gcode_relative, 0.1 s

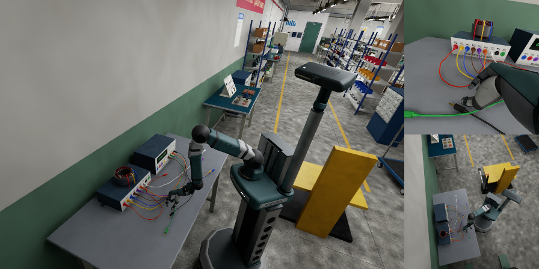R 510 -116 49, 43 32 -84, 57 -82 -2, 14, tips 15 27 125, 15 66 126, 6 44 74. Base. Camera 698 741 1108, -33 -79 -51, -94 34 8

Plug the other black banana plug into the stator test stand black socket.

G91 G1 X2.6 Y7.7 Z-3.8 A0.4 B-0.5 C0.6 S0.0
M100 (thumb) 0.0 1.0 -0.6
M100 (index) 0.0 -1.4 -0.6
M100 (middle) 0.1 -1.3 -0.8
